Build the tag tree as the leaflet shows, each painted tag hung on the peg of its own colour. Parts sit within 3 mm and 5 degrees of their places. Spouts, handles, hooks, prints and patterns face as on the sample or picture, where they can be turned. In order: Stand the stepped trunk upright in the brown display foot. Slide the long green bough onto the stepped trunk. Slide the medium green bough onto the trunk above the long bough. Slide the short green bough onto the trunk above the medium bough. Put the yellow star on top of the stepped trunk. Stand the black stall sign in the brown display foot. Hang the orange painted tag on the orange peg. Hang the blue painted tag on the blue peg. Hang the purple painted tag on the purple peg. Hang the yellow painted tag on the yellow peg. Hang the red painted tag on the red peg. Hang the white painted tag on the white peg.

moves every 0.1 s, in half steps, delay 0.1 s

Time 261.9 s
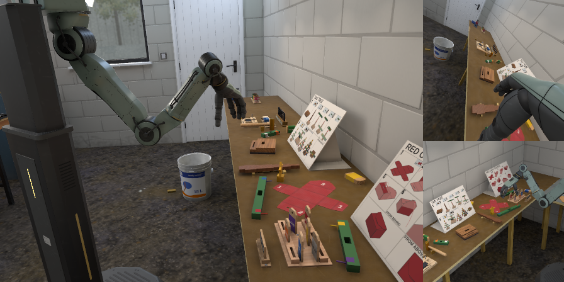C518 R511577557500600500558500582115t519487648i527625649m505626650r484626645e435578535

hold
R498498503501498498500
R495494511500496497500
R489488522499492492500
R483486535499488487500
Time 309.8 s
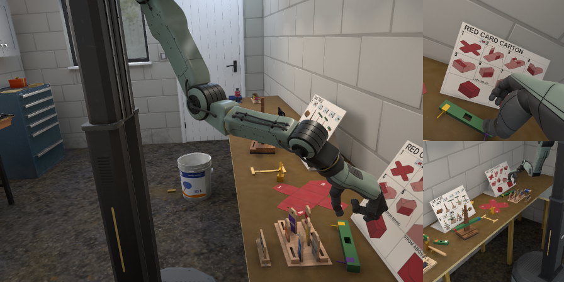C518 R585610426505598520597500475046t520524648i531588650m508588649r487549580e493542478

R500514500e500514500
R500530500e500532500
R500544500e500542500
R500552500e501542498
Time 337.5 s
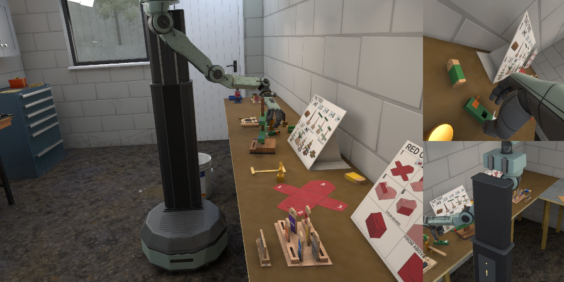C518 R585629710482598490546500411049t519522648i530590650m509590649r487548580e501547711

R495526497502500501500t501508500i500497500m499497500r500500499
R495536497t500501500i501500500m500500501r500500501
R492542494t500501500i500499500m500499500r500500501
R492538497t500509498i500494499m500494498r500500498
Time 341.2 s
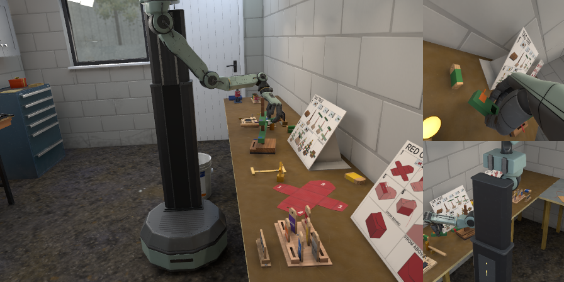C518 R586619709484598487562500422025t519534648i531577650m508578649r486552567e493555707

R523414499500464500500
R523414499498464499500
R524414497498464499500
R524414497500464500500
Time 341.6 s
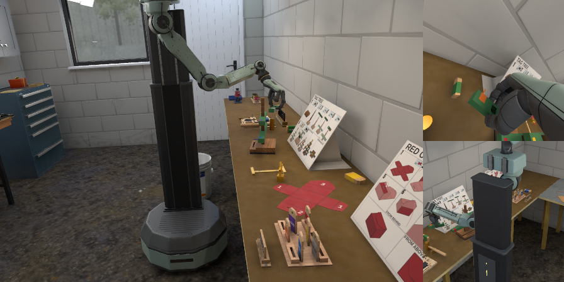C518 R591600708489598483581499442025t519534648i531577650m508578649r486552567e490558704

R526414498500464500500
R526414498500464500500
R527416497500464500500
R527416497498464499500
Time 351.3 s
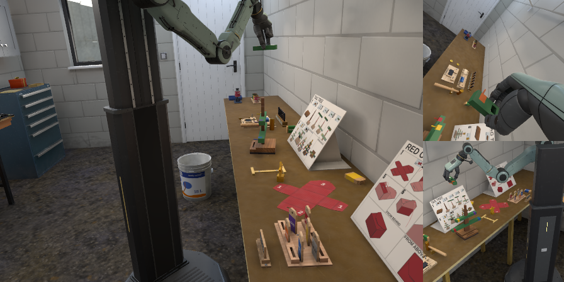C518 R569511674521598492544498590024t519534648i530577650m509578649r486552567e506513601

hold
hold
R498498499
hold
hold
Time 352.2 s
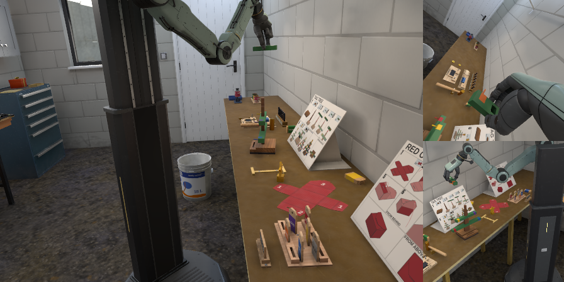C518 R569512673521598493540498592024t519534648i530577650m509578649r486552567e506513601

R504518483500470500500
R504524481500466500500
R503528478499464502500
R503528478499464502500
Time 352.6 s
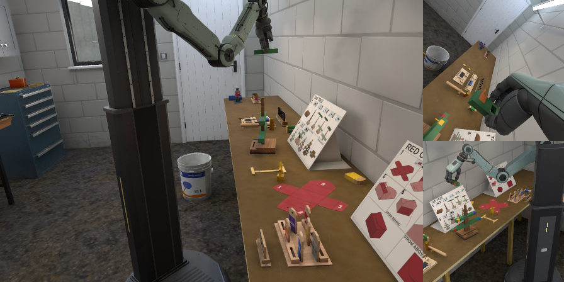C518 R570517670522597498518498598024t519534648i530577650m509578649r486552567e509516596

R504528481500464500500
R501530481500462500500
R501530481499462502500
R501532481499464502500
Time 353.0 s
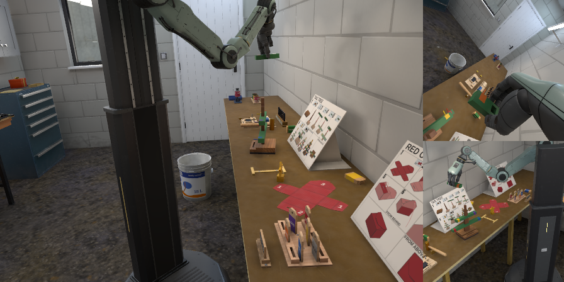C518 R570523666522597504489499599024t519534648i530577650m509578649r486552567e512517590

R499534480499464502500
R498536479499464502500
R498538482500464500500
R497540483500464500500
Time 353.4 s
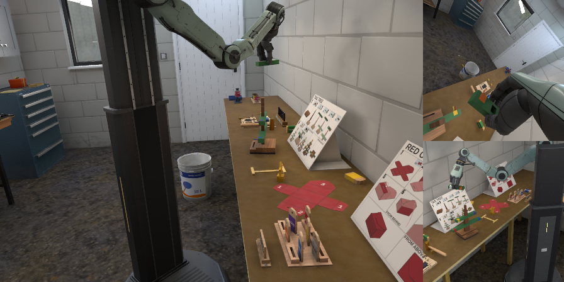C518 R570531662520598509462499592024t519534648i530577650m509578649r486552567e515517587

R495540482499464502500
R493540483499464502500
R492542484500462500500t504533488m498484493
R492544484500462500500
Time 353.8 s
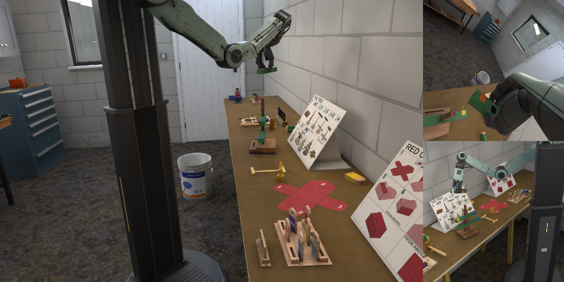C518 R569541658516598514438499578024t519534648i530577650m509578649r486552567e517517585

R492544484499464502500
R490546483499464502500
R487546484498464499500
R486548485498464499500
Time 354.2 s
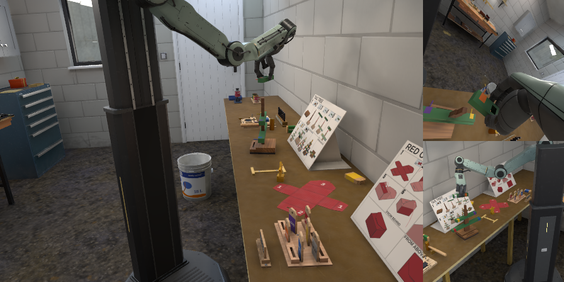C518 R567551655511598518418499557025t519534648i530577650m507578649r486552567e519514585

R483548486499464502500
R483548486499464502500
R485544487498470499500
R488538489498476499500
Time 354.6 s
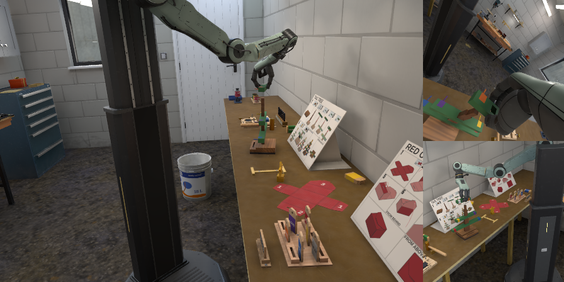C518 R563562652506598520406499533025t519534648i530577650m507578649r486552567e520512586

R492530490500486500500
R496520495
R498512496
hold
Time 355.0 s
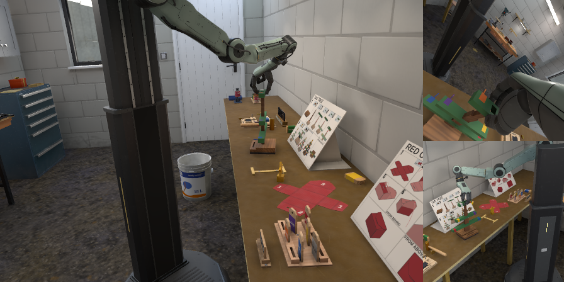C518 R562568650504598520403499525025t519534648i530577650m507578649r486552567e520511587

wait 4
R501498498
hold
hold
hold
R501504498498498499500
R501510496498496499500
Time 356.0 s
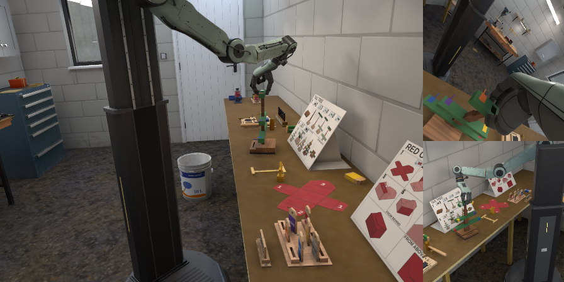C518 R562568650504598520403499525025t519534648i530577650m507578649r486552567e520512587

R500514497498496499500
R501516498
R500526500
R500536500
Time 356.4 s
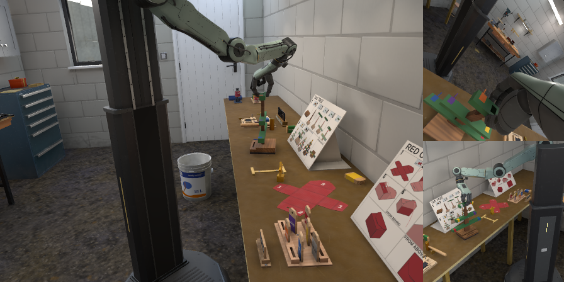C518 R562571650504598519403500523025t519534648i530577650m507578649r486552567e520511588

R500538500
R500532500
R500524500
R500514500
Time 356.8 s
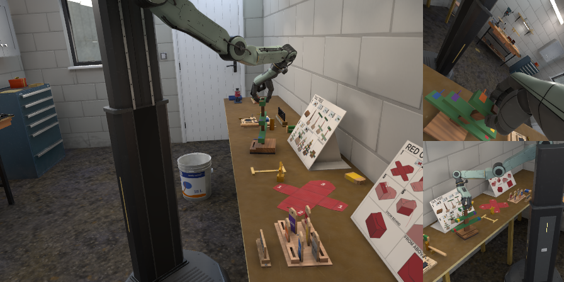C518 R562579650504598519403500523025t519534648i530577650m507578649r486552567e521509588

R500506500
hold
Rt503533488
hold
Rt502526492i499486495m500488495
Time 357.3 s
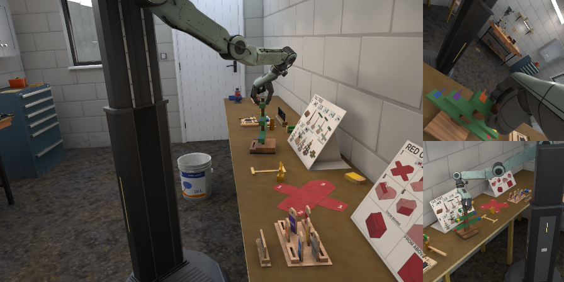C518 R562581650505598519403500523024t519534648i530577650m507578649r486552567e521508588

Rt501509498i500495499m500496499
Rt500499500i500501500m500501500
hold
Ri499501500m500501500
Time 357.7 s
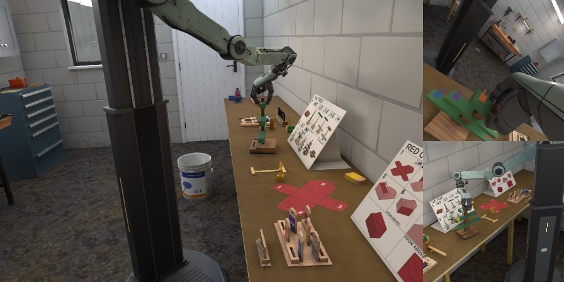C518 R562581650505598519403500523028t519531648i531579650m507579649r486552567e521509588

Rt500500499i500501500m500501500
Rt500498500i500503500m500503500
Rt500493500i500507500m500507500r500498503
Rt501492500i500509500m500509500r500497507
Rt501494500i500506500m501506500r500497508
Rt500498500m501502500r500498508
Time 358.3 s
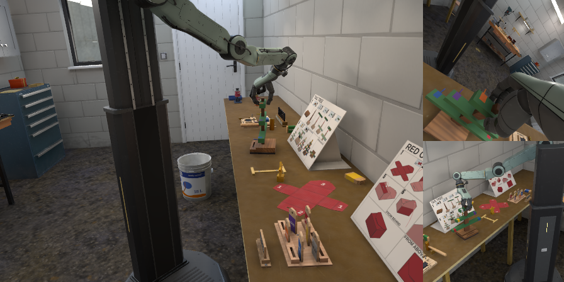C518 R562581650505598519403500523041t519526648i530585650m507586649r487550570e521509588

hold
R498498499r500500504
R500490497
R499478494
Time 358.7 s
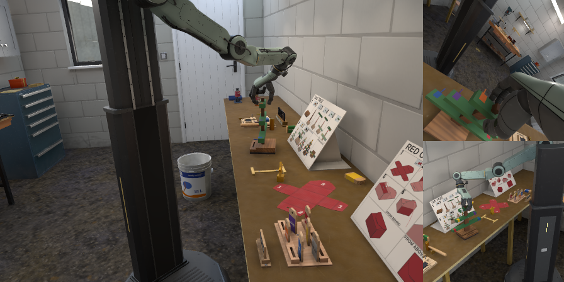C518 R562581650505598519403500523045t519524648i530588650m508588649r487548578e521509588

R496460488
R497446483500502500500
R510440492494512498500
R527438504490522498500
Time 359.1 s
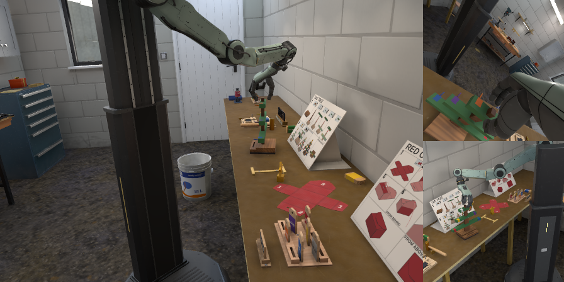C518 R562573647505598519403500523045t519524648i530588650m508588649r487549580e519514586

R541434512488528496500
R550432508486532495500
R555432505486534492500
R553434501486532492500
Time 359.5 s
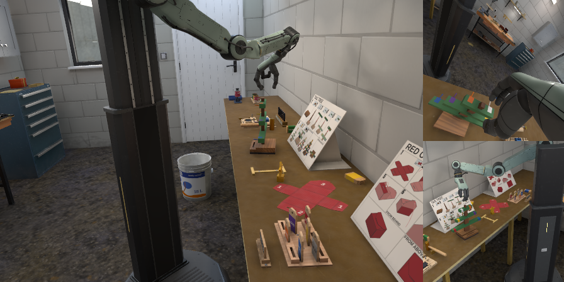C518 R570559648511599508409506542045t519524648i530588650m508588649r487549580e523507587

R542448500486532492500
R529462501487534494500
R519470501487534494500
R513470499487532494500
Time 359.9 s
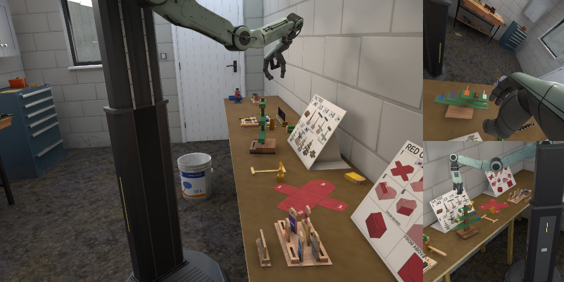C518 R580547648516599494424516562045t519524648i530588650m508588649r487549580e527500589

R508470496491526496500
R505472493492522497500
R503478495494516498500
R501486496496510499500
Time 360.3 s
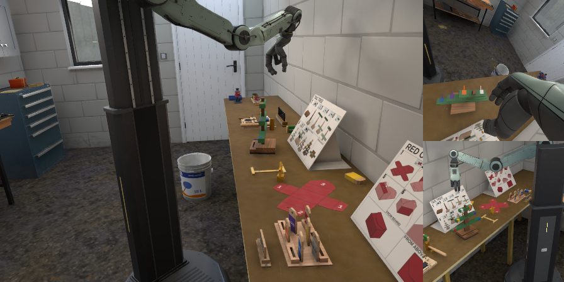C518 R582540647517597483439524576045t519524648i530588650m508588649r487549580e526499590

hold
hold
R500500500
hold
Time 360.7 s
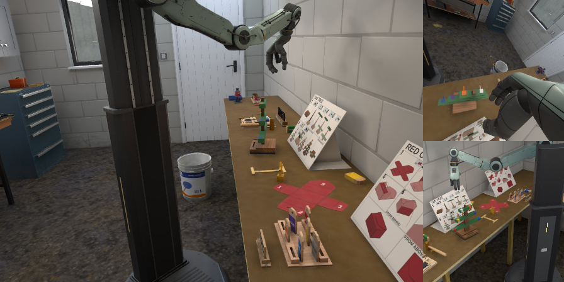C518 R582539646516597480443526578045t519524648i530588650m508588649r487549580e526499590

hold
R498510499e500512500
R498526499e500528500
R500540500e500540500
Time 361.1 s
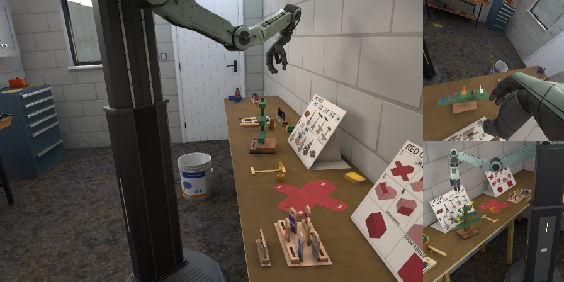C518 R582540646516597480442526578045t519524648i530588650m508588649r487549580e526500590

R502542501e500542500
R500534500e500536500
R498516499e500520500
hold
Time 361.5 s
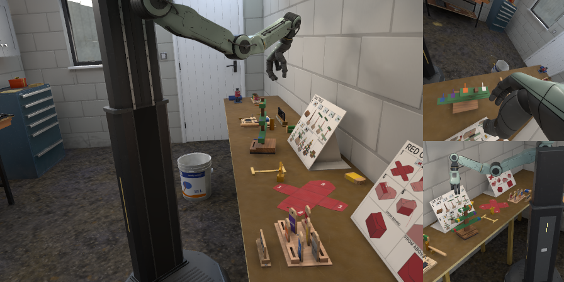C518 R582549646516597480442526578045t519524648i530588650m508588649r487549580e526508590

hold
hold
hold
hold
Rt500498501i500503501m500498499
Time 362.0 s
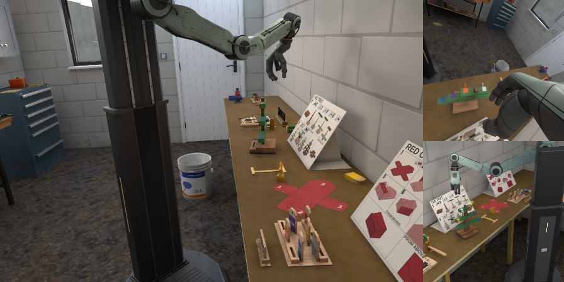C518 R582549646516597480442526578045t519524648i530588650m508588649r487549580e526509590

R500500500t500489502i498514502m499484490
Rt500476502i495525502m498468469
Rt500470499i493531498m499468455
Rt501475497i493522496m500483457
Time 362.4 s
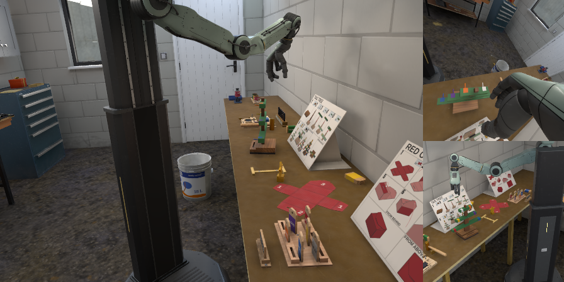C518 R582549646516597480442526578054t519513650i528602652m507570637r487549580e526509590

Rt501485497i497512497m501497474
Ri496505498m501499487
Rm501499493
hold
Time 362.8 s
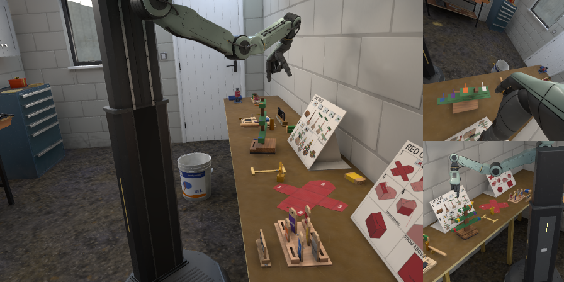C518 R582549646516597480442526578083t520487648i522625649m507554594r487549580e526509590

hold
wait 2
Rt500503501i500497501
R500502497501504498500t500508501i500490502
R499508494500508497500t500511501i500487502
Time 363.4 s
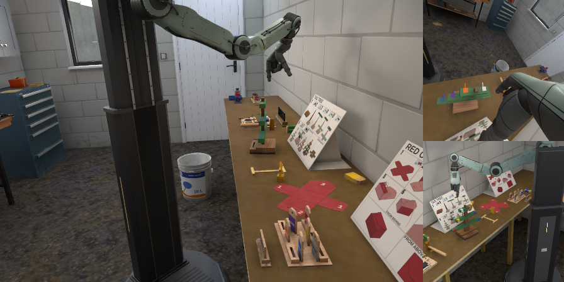C518 R582549646517597480443526578081t520488648i520624649m508552589r487549580e526509590

R499514487498514496500t500512501i500487501
R497520483499522494500t500511500i500489500
R496526478500530490500t500511500i500489500
R496530475500534490500t500511500i500489500
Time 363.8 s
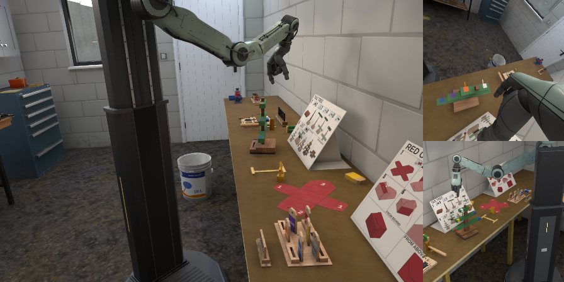C518 R582552643517596477455528585058t520503649i520607650m508552589r487549580e524515588

R495530472500536490500t500511500i500489500
R495528472500538490500t500510500i500489500
R495526472500540493500t500509500i500489500
R494526474502540494500t500509500i500495500
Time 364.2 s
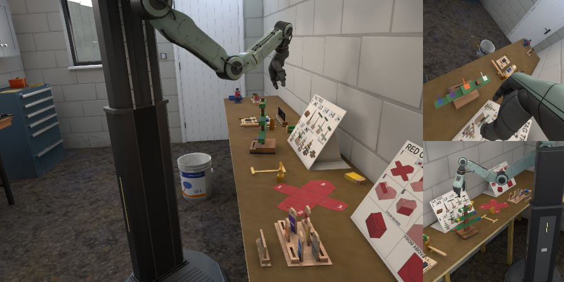C518 R581559637517595473483530594038t520516649i520593650m508552589r487549580e517528583

R494524474502538494500t500503500i500499500
R492524473502538494500t500507499i501490498m500500499r500500499
R494522474503540495500t499500500i500498500m499500500r500499500
R494522474503540495500t499502500i499499500r500500501
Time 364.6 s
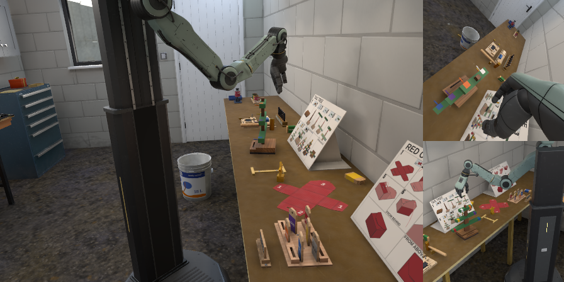C518 R580564631512595470513528595026t520523649i520585649m508552589r487549579e510538578

R493522475503538495500t500506499i500496499r500500499
R491522474503538495500t501517497i502485497m500500497r500500497
R493520475506540495500t500501500i499501500m500500501r500501500
R492520477506540495500r500500501
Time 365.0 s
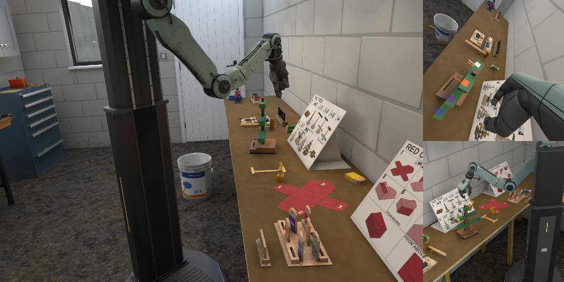C518 R578569625507595471542524587013t520533647i521577648m507552588r487548578e503545573

R491522474505538496500i498510502m500500502r500500502
R491522474507538497500
R490522476508538496500
R490522476508538496500
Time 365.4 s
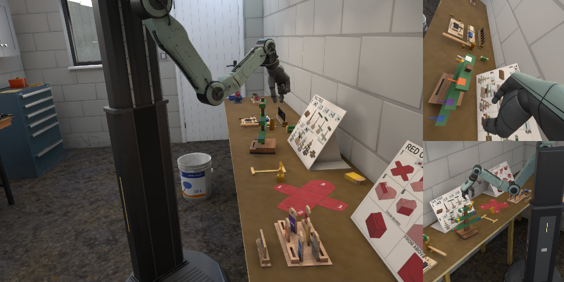C518 R576573620501597475567518572025t519526649i519587650m508552590r487548580e496551569

R490524476508540496500
R490524476508540496500
R490524476508538496500
R490524476508538496500
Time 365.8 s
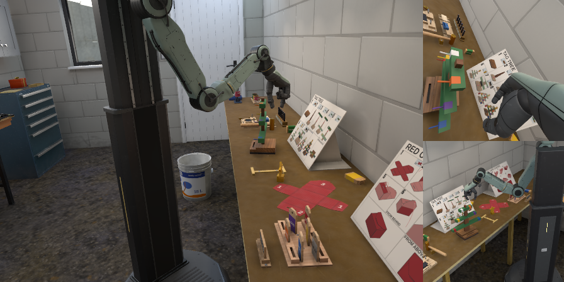C518 R574579615497598482586511550025t519525649i519587650m508552590r487548580e488556564

R490526476508538496500
R490526476508538496500
R488526475508538496500
R490526473509538494500
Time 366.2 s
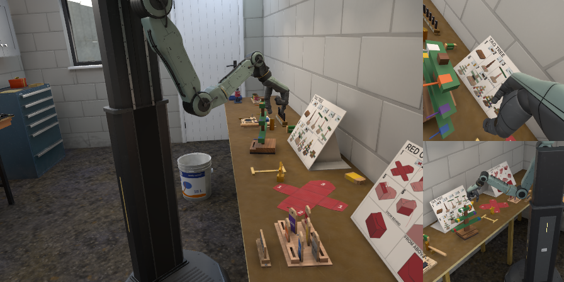C518 R572584610496599490597506523025t519525649i519587650m508552590r487548580e482559560

R488528472509538494500
R487530474509538494500
R488530475510538492500
R488530472509538491500
